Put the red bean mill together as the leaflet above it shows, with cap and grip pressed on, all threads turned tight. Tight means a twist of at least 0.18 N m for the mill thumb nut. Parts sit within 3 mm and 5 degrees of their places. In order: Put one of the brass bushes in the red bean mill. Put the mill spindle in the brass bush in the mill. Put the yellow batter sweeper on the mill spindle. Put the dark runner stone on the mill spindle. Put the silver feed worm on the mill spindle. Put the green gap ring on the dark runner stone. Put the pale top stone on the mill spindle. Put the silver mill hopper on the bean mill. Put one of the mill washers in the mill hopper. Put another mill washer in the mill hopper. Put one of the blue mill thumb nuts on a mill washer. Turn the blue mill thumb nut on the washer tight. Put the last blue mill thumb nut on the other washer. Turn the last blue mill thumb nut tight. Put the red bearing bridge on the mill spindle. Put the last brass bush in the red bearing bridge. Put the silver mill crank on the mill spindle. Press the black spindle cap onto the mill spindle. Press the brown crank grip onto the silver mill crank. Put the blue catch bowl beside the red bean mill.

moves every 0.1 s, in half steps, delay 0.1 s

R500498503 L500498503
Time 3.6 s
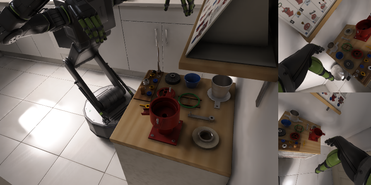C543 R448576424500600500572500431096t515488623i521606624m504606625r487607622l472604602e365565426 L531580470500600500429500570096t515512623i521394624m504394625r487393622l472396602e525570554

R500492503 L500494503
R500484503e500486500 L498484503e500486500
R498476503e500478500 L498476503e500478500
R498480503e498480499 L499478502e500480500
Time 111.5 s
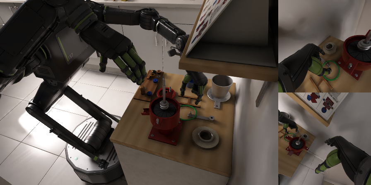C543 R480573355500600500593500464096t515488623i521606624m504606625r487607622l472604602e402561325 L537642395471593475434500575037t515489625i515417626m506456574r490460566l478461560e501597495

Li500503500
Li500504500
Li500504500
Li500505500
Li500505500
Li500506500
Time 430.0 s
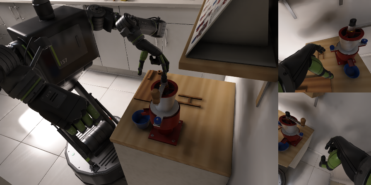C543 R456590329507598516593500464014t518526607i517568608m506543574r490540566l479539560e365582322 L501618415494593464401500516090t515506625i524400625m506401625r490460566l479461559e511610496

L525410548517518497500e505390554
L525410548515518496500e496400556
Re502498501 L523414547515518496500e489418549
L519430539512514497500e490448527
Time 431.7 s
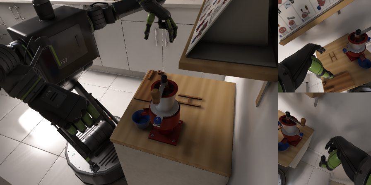C543 R456590329507598516593500464014t518526607i517568608m506543574r490540566l479539560e365581322 L509590431493598484406499535090t515506625i524400625m506401625r490460566l479461559e511577513

hold
hold
hold
hold
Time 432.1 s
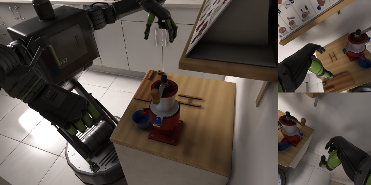C543 R456590329507598516593500464014t518526607i517568608m506543574r490540566l479539560e365581322 L509590430493598484406499535090t515506625i524400625m506401625r490460566l479461559e511577513

hold
hold
hold
hold
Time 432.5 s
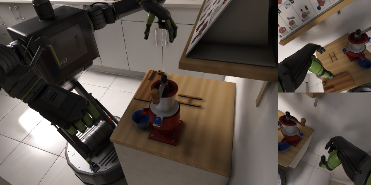C543 R456590329507598516593500464014t518526607i517568608m506543574r490540566l479539560e365581322 L509590430493598484406499535090t515506625i524400625m506401625r490460566l479461559e511577513

done
